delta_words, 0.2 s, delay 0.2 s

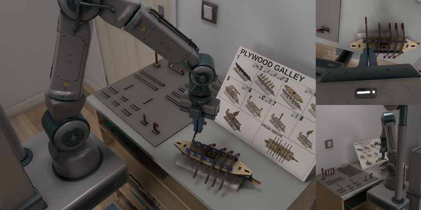R 94 685 687, -1 100 1, 89 1 -45, 3. Base. Camera 840, -3 65 76, 100 5 0

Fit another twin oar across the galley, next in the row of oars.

R right 4 down 48 near 23 cw 6 close 3 B500500500
